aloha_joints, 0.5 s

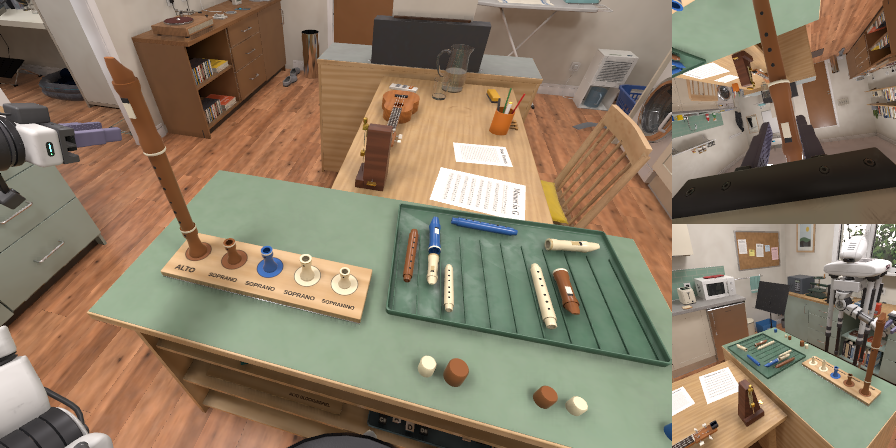R joints -81 67 32 85 -94 -81 32, 725 404 386, 87 -36 -34, 38 92 0, 35. Torso joints 669. Base. Camera 252 4 646, 72 3 -69, 5 -100 0
[-1.406, 1.161, 0.562, 1.475, -1.646, -1.421, 0.567, 0.32, 0.669, 0.000, 0.000, 0.000]

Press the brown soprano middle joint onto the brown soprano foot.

[-1.406, 1.161, 0.562, 1.475, -1.646, -1.420, 0.567, 0.32, 0.669, -0.001, -0.032, 0.054]
